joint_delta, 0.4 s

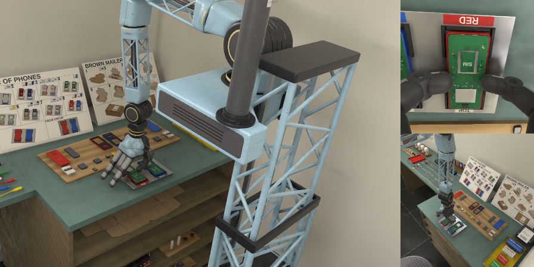R joints 0 79 -1 110 -17 -9 -72, 533 -7 25, 0 2 -100, 3 100 2, 33, tips 0 -30 158, 30 119 162, 0 27 160, -30 119 162. Torso joints 848. Camera -553 894 1022, 57 -67 -49, -70 -70 13

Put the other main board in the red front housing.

R500500500500500500500502t500498500i500505496m500502500r500505496
